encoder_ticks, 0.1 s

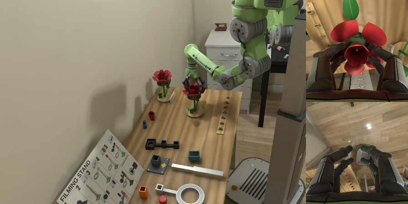R joints 56 -33 82 60 125 141 -121, 282 -496 262, 0 0 -100, -99 -17 0, 18, tips 18 -17 147, 18 17 147, -18 17 147, -18 -17 147. L joints -12 -16 50 73 130 135 -25, 453 113 189, 1 -1 -100, 98 22 0, 56, tips 19 36 146, 18 -36 146, -18 -36 146, -18 36 146. Torso joints 842. Base. Camera -434 1219 1094, 63 -54 -56, -71 -69 -14
2684,1673,2985,2735,3467,3658,672,18,18,-17,147,18,17,147,-18,17,147,-18,-17,147,1906,1863,2617,2880,3527,3585,1760,56,19,36,146,18,-36,146,-18,-36,146,-18,36,146,842,0,0,2048

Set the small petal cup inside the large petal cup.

2684,1673,2985,2735,3467,3658,672,18,18,-17,147,18,17,147,-18,17,146,-18,-17,147,1906,1862,2621,2880,3524,3589,1758,56,19,36,146,18,-36,146,-18,-37,146,-18,36,146,842,0,0,2048
